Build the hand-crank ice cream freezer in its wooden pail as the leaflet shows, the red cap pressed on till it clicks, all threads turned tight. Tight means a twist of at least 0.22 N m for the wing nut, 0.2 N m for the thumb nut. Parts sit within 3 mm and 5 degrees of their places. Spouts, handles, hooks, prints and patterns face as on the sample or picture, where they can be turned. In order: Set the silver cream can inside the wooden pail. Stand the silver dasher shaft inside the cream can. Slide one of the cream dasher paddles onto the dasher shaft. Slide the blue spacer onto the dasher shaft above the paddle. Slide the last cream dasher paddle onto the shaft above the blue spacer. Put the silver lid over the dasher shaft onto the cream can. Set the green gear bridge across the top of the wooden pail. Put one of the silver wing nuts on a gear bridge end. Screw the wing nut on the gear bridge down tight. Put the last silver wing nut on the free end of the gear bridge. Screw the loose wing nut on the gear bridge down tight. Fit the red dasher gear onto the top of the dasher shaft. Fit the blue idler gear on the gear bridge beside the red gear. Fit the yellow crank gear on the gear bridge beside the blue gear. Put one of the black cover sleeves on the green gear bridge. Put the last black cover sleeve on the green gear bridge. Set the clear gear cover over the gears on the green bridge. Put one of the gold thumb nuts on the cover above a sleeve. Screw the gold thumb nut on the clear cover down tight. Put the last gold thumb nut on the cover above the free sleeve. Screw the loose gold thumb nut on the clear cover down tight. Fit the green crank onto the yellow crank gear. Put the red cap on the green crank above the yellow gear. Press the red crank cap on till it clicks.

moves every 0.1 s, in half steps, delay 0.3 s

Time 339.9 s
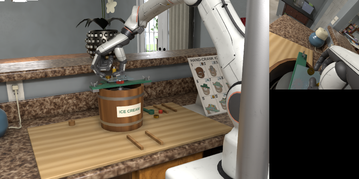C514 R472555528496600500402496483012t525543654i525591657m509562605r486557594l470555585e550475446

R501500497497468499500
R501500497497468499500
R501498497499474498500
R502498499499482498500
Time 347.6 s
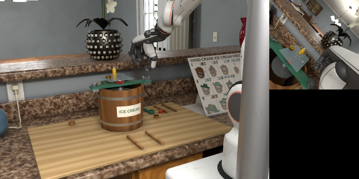C514 R512547532493596528438474574019t524538654i524594656m509562605r486557594l470555584e572457401

R550572541500500504500
R540588538494498500500
R528598528489496498500
R512600510484494493500
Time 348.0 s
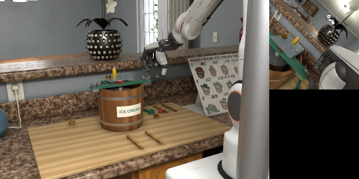C514 R523558540488595528440471575019t524538654i524594656m509562605r486557594l470555584e571459413

R498600494478492487500
R490592485475490484500
R488580479476492483500
R491558482484494487500
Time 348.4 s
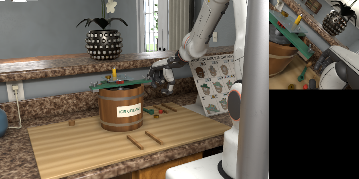C514 R528581544490598516437481575019t524538654i524594656m509562605r486557594l470555584e569464431

R496538491493496494500
R499518496
hold
hold
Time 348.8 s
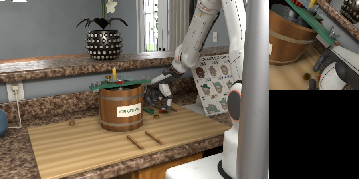C514 R526597540500600500431500573019t524538654i524594656m509562605r486557594l470555584e566468440

hold
hold
hold
R499504498
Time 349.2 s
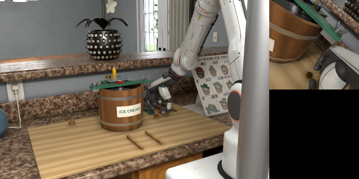C514 R526599540500600500431500572019t524538654i524594656m509562605r486557594l470555584e566468440

R497508497
R494508496
R494506496
R497508497
R499508498500500500500
R502508499
